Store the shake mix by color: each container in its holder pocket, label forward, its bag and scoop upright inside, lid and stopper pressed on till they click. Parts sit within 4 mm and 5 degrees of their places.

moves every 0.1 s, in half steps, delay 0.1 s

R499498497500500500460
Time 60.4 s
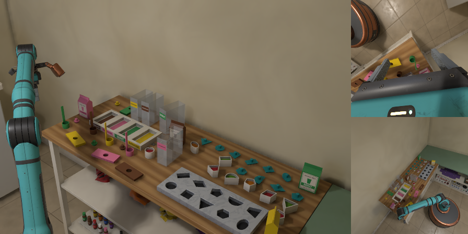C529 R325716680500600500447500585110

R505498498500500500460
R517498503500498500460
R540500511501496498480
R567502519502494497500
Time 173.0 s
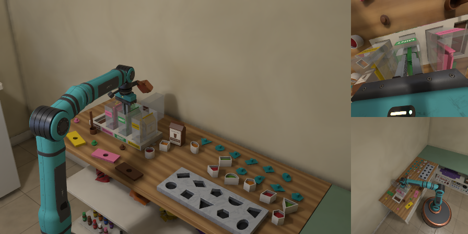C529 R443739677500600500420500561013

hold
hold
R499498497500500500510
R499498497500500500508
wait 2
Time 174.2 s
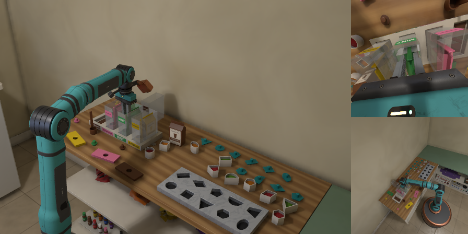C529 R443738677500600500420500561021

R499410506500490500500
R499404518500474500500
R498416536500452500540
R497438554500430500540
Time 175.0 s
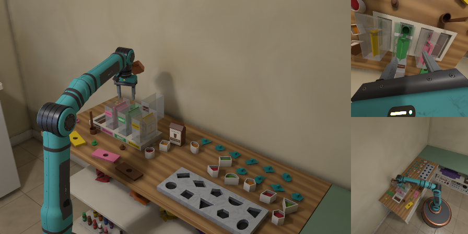C529 R443720688500600500401500514065

R494504577502398501500
R494506577502398501500
R496506576500398500500
R496506576500398500500
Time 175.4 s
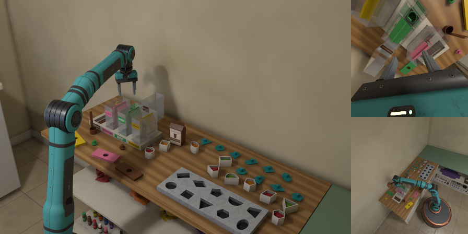C529 R442721702500600500411500455065

R495506578500400500500
R494508577500400500500
R494508577502400501500
R495510575502398501500
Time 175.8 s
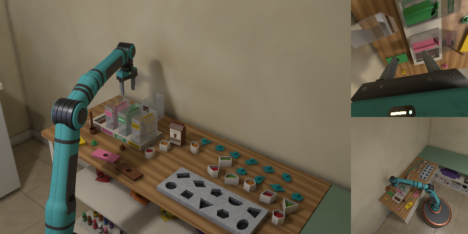C529 R441722714500600500446500416065

R496512576502398501500
R495516578500398500500
R495520578500398500500
R494526577500400500500
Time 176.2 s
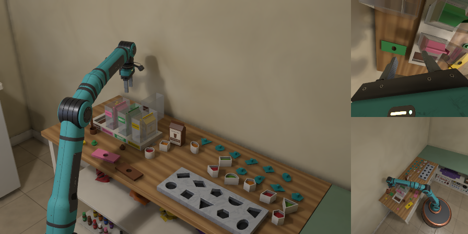C529 R440725726500600500497500400065

R495536575500400500500
R495546575500400500500
R495562575501402498500
R494584572500406500500
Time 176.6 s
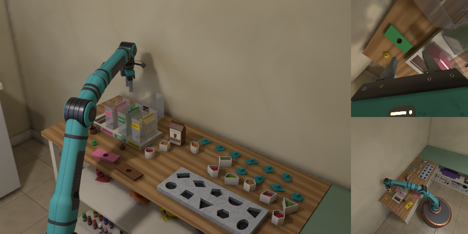C529 R440732738500600500548500412065

R495598562500418500500
R495606545500438500500
R498598529500460500500
R499574513
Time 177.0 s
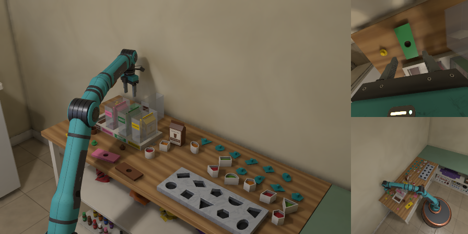C529 R439747747500600500577500436065

R500548504500490500500
R500526500
hold
hold
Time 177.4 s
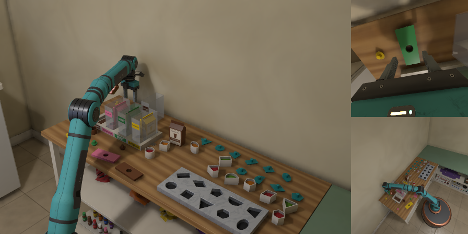C529 R439754747500600499579500439065

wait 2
R499504497
R499516497
R499538497
R497556496
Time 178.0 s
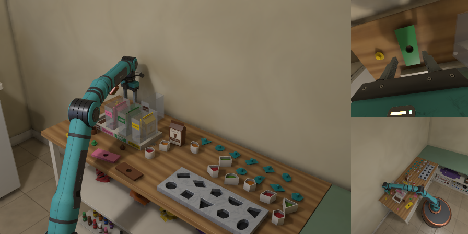C529 R439755747500600499579500439065

R497568496
R499568497
R499556497
R499540497
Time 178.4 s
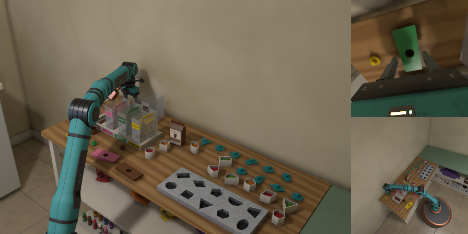C529 R439765747500600499579500439065

R499522497
R499510497
hold
hold
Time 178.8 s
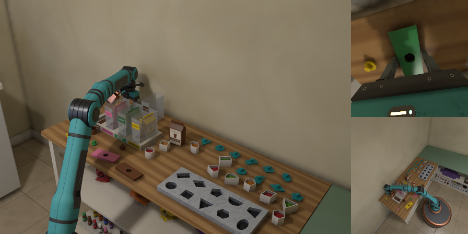C529 R439770747500600499579500439065

R499496497503500499460
R499496497503500499460
R499496497502500501460
R499496497500500500490
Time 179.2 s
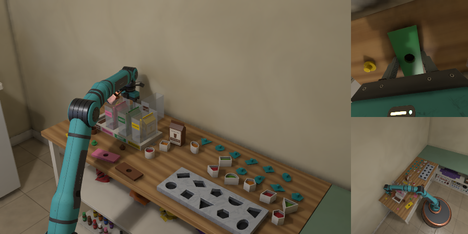C529 R439770747500600500579500439057

R499496497500500500490
R499496497500500500490
hold
hold
hold
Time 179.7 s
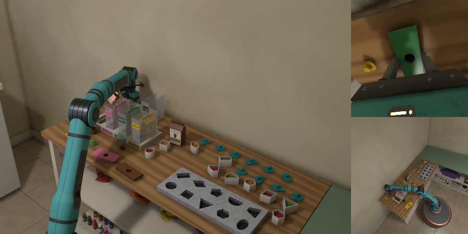C529 R439770747499600500579500439057

hold
R499484497
R499468497
R500438496500502500500
R501408494500506500500
R502380488500514500500
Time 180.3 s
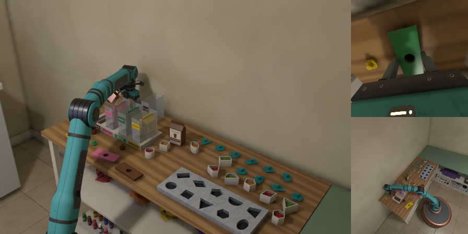C529 R439765747499600500579500439057

R503360479501526498500
R504352465501544498500
R504354452500562500500
R507368439500580500500
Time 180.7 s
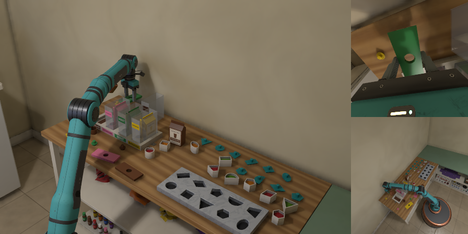C529 R439745744500600500569500428057

R507386430500592500500
R508406424500598500500
R507420422500602500500
R509438423500602500500
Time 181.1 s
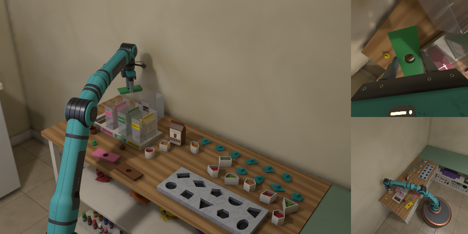C529 R441728734500600500529500404057

R509448423500602500500
R509460423500602500500
R510466421502602501500
R510472421502604501500
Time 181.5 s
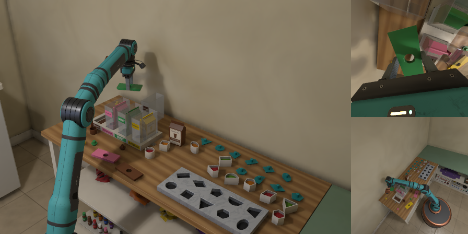C529 R442721723500600500475500403057

R509476423500604500500
R509478423500604500500
R509480423500604500500
R509480423500602500500
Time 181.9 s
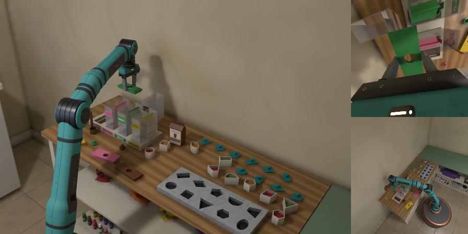C529 R444718712499600500428500430057

R507480422501602498500
R509482423500602500500
R509482423500604500500
R510484421500604500500
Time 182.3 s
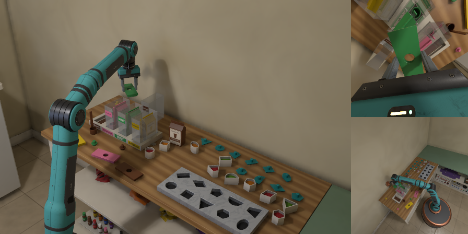C529 R445715701500600501403500477057

R509490423500604500500
R508502424498600499500
R508520429498596499500
R507544439498578499500
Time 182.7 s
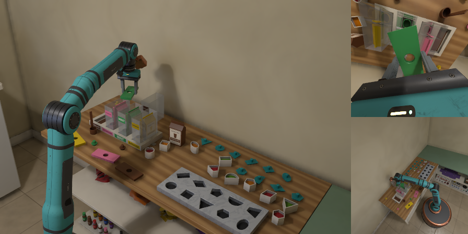C529 R447715689499600501405499531057

R505562455500558500500
R502564471501536498500
R500556484
R500534491
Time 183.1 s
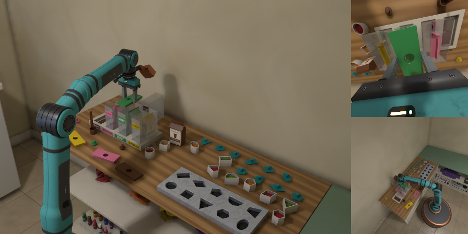C529 R448722683500600500418500558057

R498516495500502500500
hold
hold
hold
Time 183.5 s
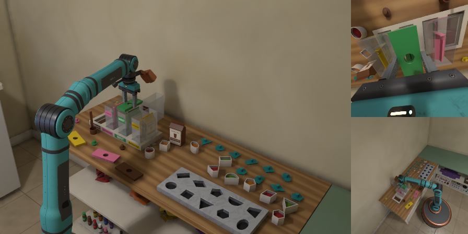C529 R448727682500600500420500560057

hold
R501500498
R502504501500502500500
R502510501
R501516498
R499520497
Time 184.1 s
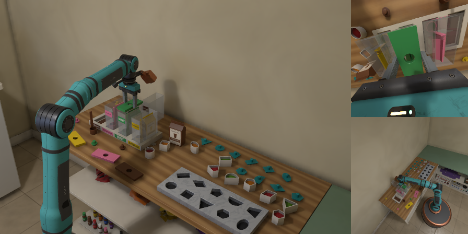C529 R448728683500600500421500561057

R497524496
R499526497
R499528497
R499526497
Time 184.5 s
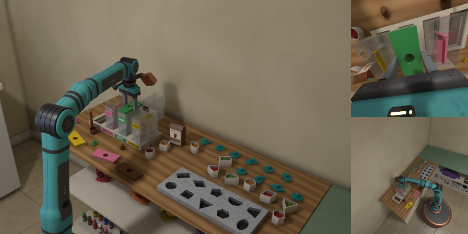C529 R448732683500600500421500561057

R499532497
R501532498
hold
hold
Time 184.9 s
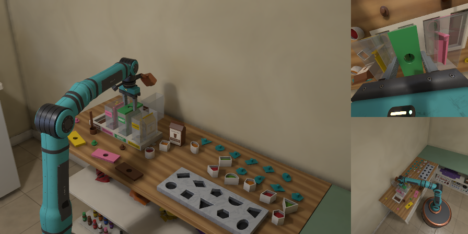C529 R448732682500600501421500561057

hold
R501516498
R499504497
R499500497
R499500497500500500511
hold
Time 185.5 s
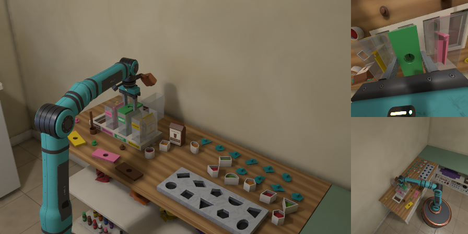C529 R448732683500600501421500561063

hold
hold
R499494497
R499486497
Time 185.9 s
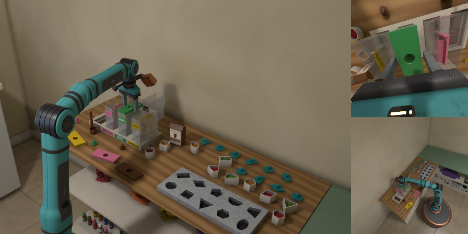C529 R448732682500600501421500561068

R501474498
R503452502
R508436509504500497500
R520436525507498495500
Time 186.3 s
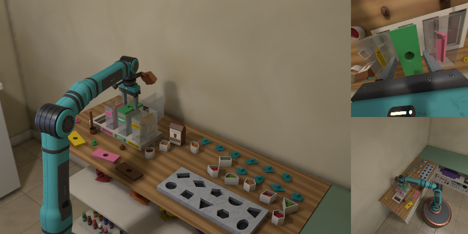C529 R449727683500600501421500561068

R535446545512498491504
R551470568517498487500
R567492588521498482500
R577514603525496480500
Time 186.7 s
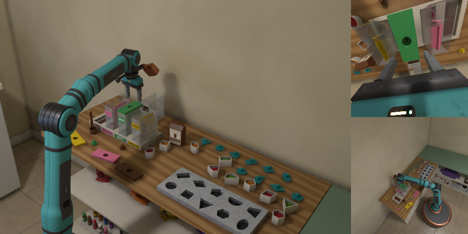C529 R455721692506599508420500560072

R582526608529496477500
R576530602528496479500
R566528587526496482500
R550520567520498486500
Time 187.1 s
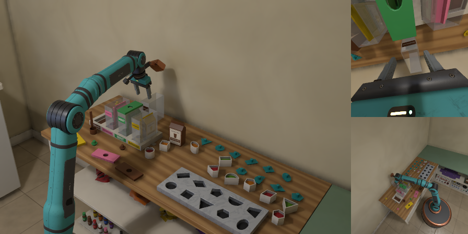C529 R467726708516596522419500558072

R535514545515498490500
R520506525
R509502512
hold
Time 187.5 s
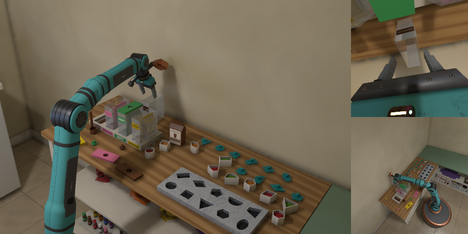C529 R471728714519594528418500558072

hold
hold
R499504497
R497516496
R497536496500498500500
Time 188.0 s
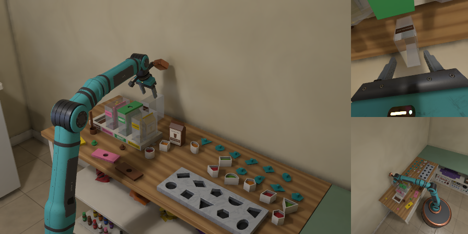C529 R471729714520594528418500558072

R498552499
R498562499
R499564497
R499552497
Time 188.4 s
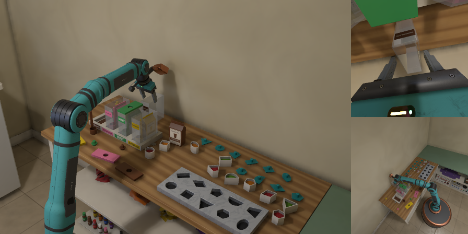C529 R471737715519594528418500557072

R499538497
hold
R499510497
hold
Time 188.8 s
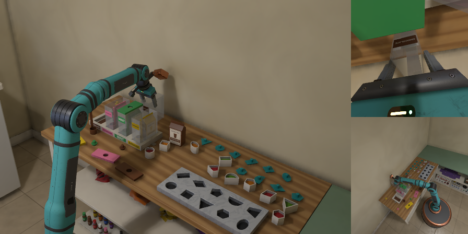C529 R471743715519594528418500557072

R499498497500500500495
hold
R499496497500500500495
hold
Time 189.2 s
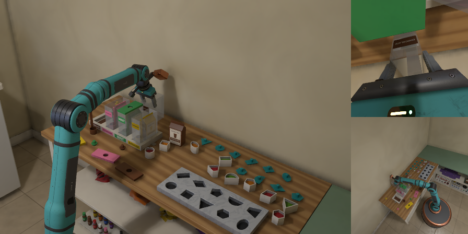C529 R471743715519594528418500557062

R499496497500500500495
hold
R499496497500500500495
hold
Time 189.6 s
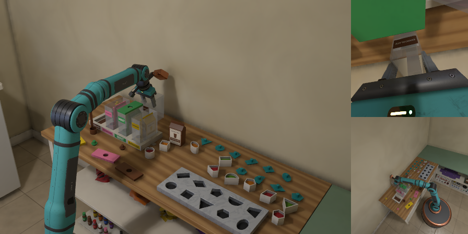C529 R471743715519594528418500557058

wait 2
R499484497
R499468497
R499434497
R499404497503500499500
R499374497
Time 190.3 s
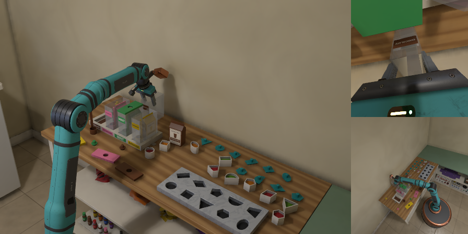C529 R471738715519594528418500557058

R497354496
R493344496
R487342495
R473344494
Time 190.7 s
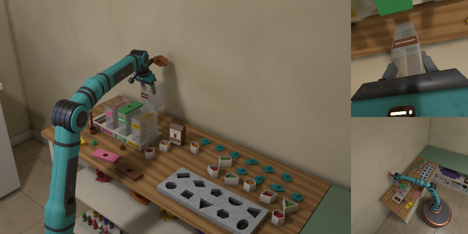C529 R471717715519594528418500557058

R458350493
R437364490500502500500
R417384488
R395412487
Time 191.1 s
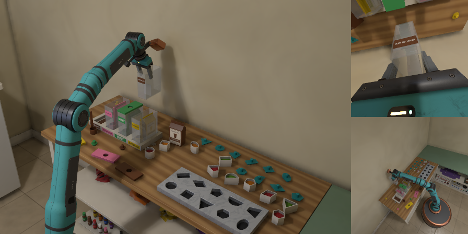C529 R464695714519594528418500557058

R375438485500502500500
R360466483
R351490483500502500500
R348514481500502500500
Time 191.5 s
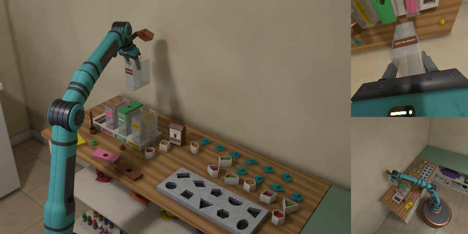C529 R446686712520594528419500558058

R350534482500504500500
R356554483
R366574484
R384596485
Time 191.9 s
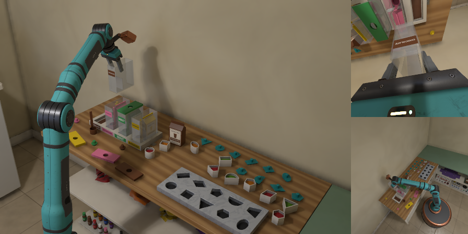C529 R423691710521594527420500560058

R401614488501502503500
R422628488
R440638492
R460636494
